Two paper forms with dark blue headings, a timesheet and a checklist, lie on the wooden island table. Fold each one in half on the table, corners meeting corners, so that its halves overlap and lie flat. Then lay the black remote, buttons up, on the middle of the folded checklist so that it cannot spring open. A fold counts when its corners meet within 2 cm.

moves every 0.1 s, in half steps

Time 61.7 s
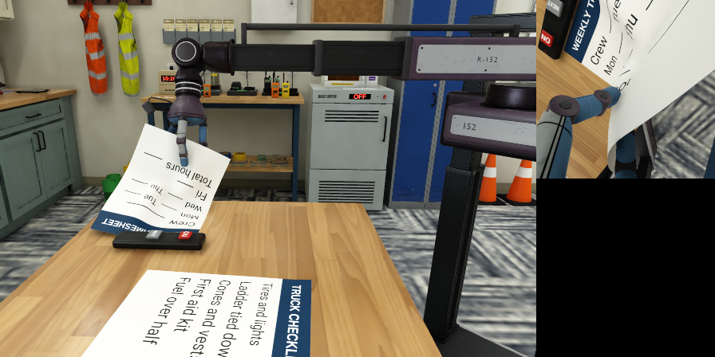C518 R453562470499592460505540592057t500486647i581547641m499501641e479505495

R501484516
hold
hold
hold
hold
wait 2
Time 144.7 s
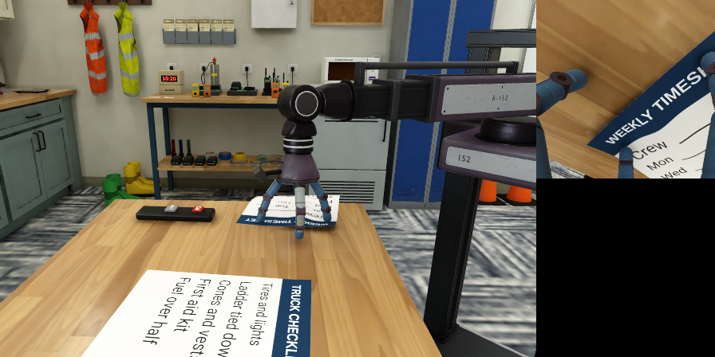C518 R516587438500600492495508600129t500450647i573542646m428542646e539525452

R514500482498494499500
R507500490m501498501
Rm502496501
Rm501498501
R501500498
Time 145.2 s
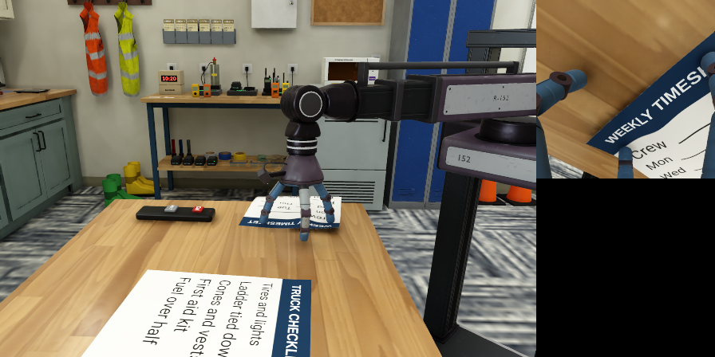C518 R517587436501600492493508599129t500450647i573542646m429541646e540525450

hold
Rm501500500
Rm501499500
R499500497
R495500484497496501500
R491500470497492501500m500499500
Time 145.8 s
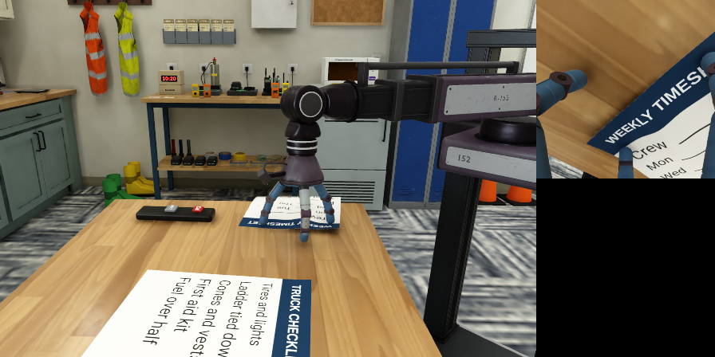C518 R517587435500600491492509599129t500450647i572542646m428542646e540525449

R487500459498488499500
R485500456498486499500
R485500456498486499500
R486500459498486499500
R491500470
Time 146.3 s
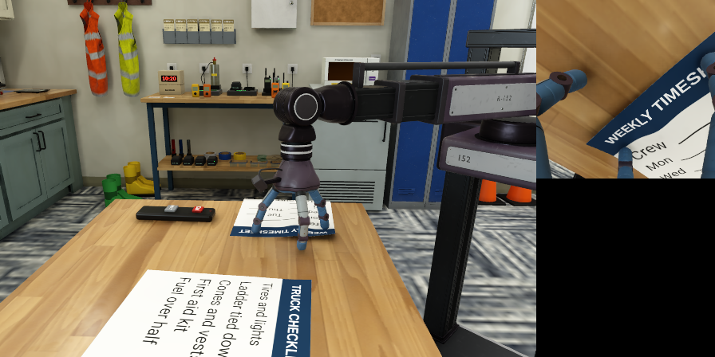C518 R514587426501600491483509598129t500450647i572543646m428541646e536525442

hold
hold
R499500497
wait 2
R498494499
R498482499e498482504
R498464499m501500501e498466504
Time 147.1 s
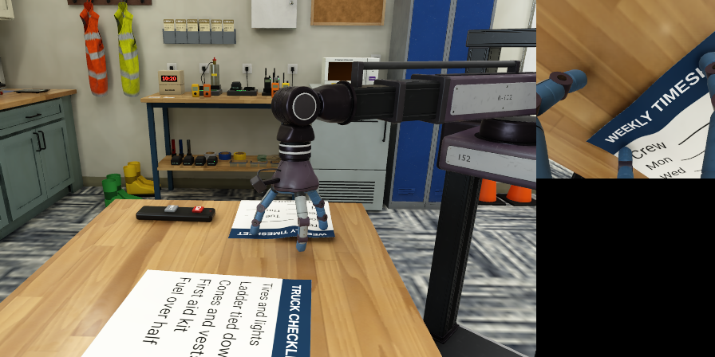C518 R513586425502600491482509598127t500450647i571541647m428541646e535524440

R500450500e500452504
R500444500e501446503
R500452500e501452503
R500470500e501470503
hold
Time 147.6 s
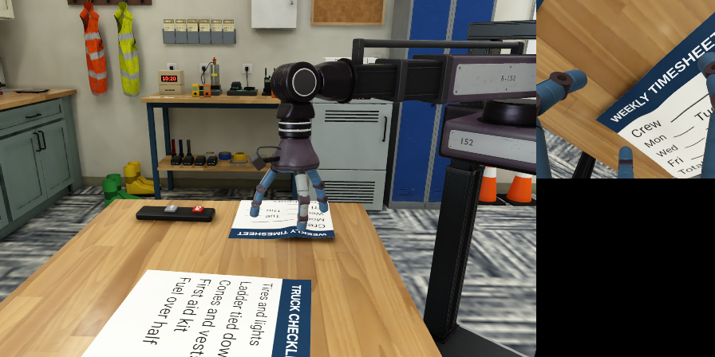C518 R513576425502600491482509598127t500450647i571541647m429541647e535514440

hold
hold
R483500507500502500500t500487500i497498500m503498500
R461500518500504500500t500488500i492495500m508495500
R432500530502506501500t500490500i490494500m510494500
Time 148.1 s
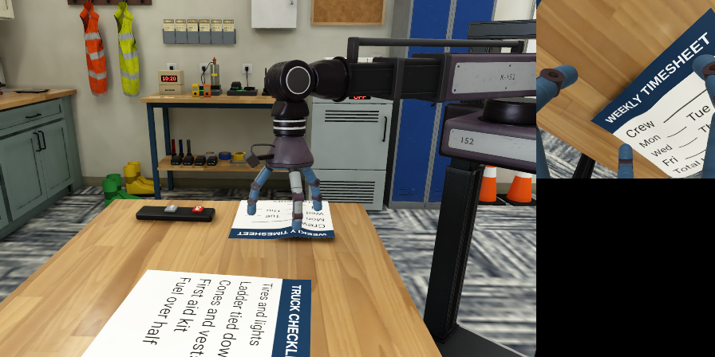C518 R509575426502600491483509598125t500439647i565538647m435538647e533514441

R411500539504508500500t500496500i491495500m509495500
R399500546504510500500t500501500i491495500m509495500
R395500549504510500500t500501500i491495500m509495500
R395500549504512500500t500497500i497498500m503498500
R395500549506512501500t500508501i486492501m514492501
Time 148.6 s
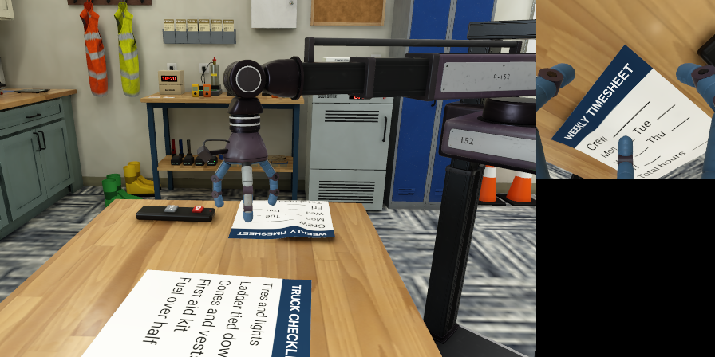C518 R487576437501600494491506599109t500437647i554531647m446531647e513514448

R396500547506512501500t500499500i498499500m502499500
R395500549504510502500t500501499i499499499m501499499
R395500549504510502500t500498499i499500499m501499499
R393500548504510502500t500511500i485492499m515491499
R394500546506510501500t500502500i501501500m499501500
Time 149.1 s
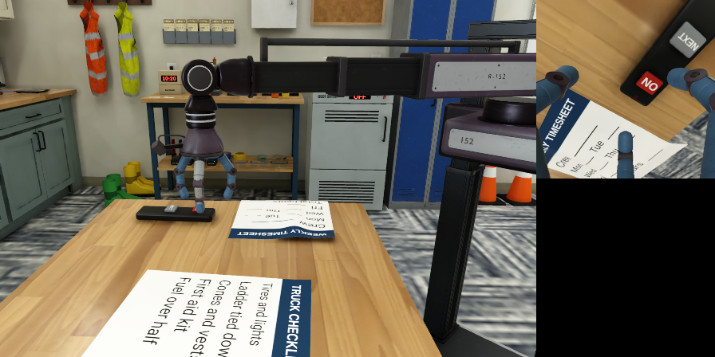C518 R464576448500600497499503600087t500445647i543525647m457524647e491514455

R397500545506510501500
R414500538504510502500
R434500531502508501500
R463500519502504501500
hold
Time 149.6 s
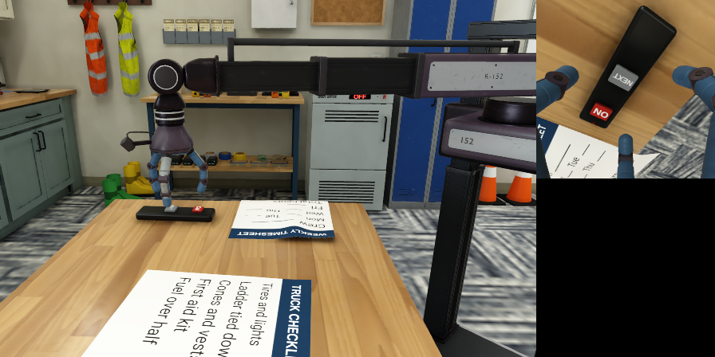C518 R449576456500600499505501600101t500442647i550529647m449529647e474514460

hold
hold
hold
hold
R500510500e500510500
R500528500e500528500
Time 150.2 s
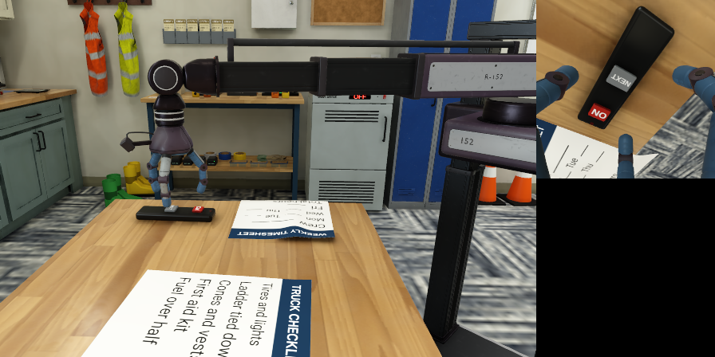C518 R449576456500600500505500600101t500442647i550529647m449529647e473514460

R498546499e500544500
R498554499e500554500
R500552500e500552500
R501538498e500538500
hold
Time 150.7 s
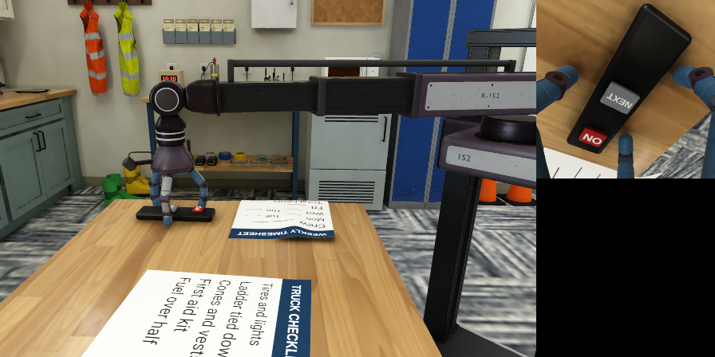C518 R448587456500600500505500600101t500442647i550529647m449529647e473525460

hold
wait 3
Rt500504500i497498500m503498500
Rt500505500m504498500
Ri496498500m504498500
Ri496498500m504498500
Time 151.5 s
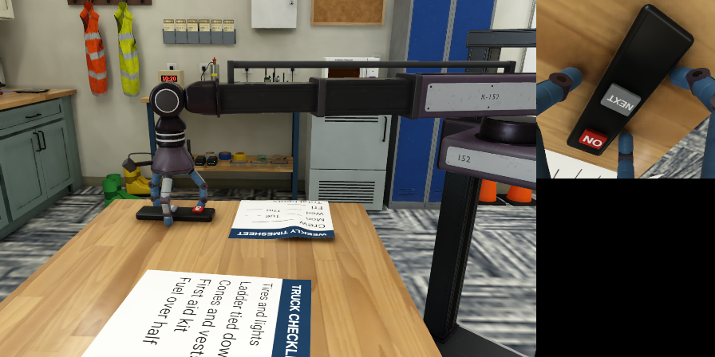C518 R448587456500600500505500600093t500446647i547528647m453528647e473525460

Rt500501500i496498500m504497500
Rt500501500i496498500m504497500
Rt500502500i496497500m504497500
Rt500504500i496497500m504498500
Rt500505500i496497500m504498500
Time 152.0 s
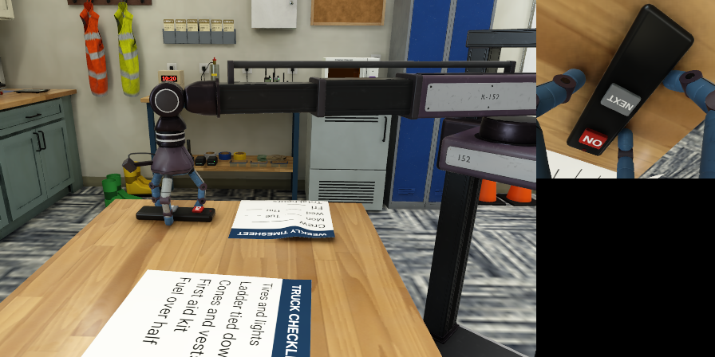C518 R448587456500600500505500600082t500449647i542524647m458524647e473525460

Rt500505500i496498500m504498500
Rt500505500i496498500m504497500
Rt500505500i496497500m504497500
Rt500505500i496497500m505497500
Rt500505500i495497500m505498500
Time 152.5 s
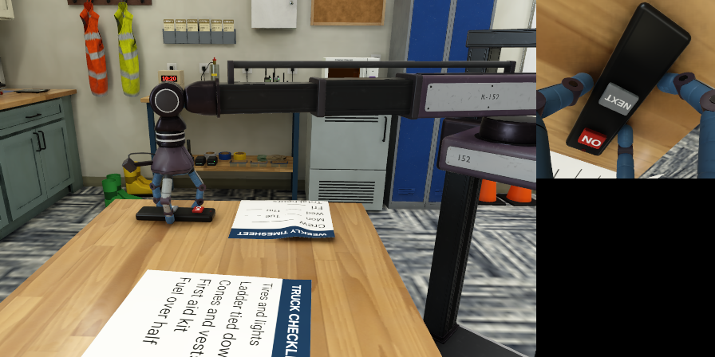C518 R448587456500600500505500600068t500457647i537521647m464520647e473525460

Rt500505500i495497500m505498500
Rt500501500i495497500m505497500
Rt500499500i495497500m500499500
Ri495497500
Rt500502500i498498499m502498499
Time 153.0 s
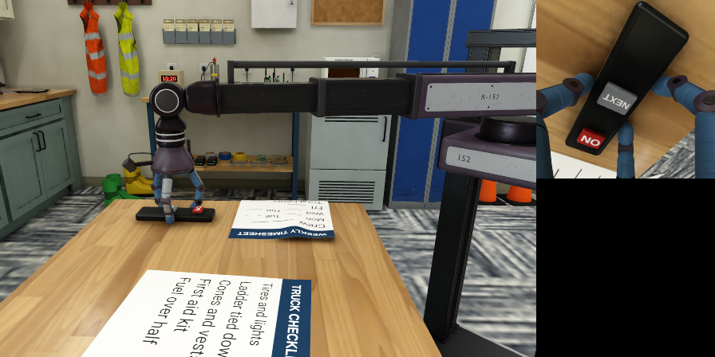C518 R448587456500600500505500600063t500457647i531519647m467519647e473525460

Rt500510498i491494497m512493497
Rt500518496i483489493m520488493
Rt500521494i479487491m522487491
Ri484487493m515487493
Rt500523494i489486495m510486495
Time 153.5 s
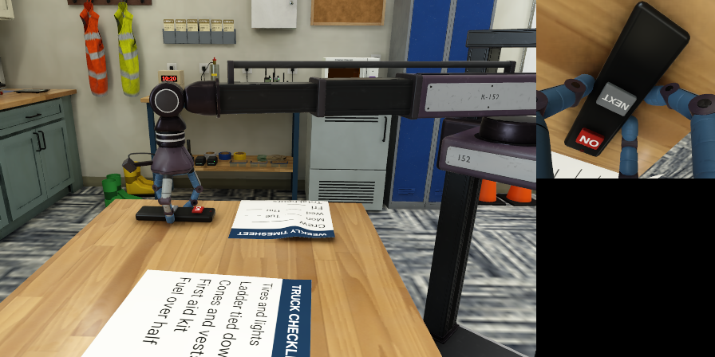C518 R448587456500600500505500600046t500459646i520517644m480517644e473525460

Rt500521495i493485496m506486497
Ri494484495m505485496
hold
Rt500522494i494484495m505484495
Ri495484495m504484496
hold
Ri496483496m503484496
hold
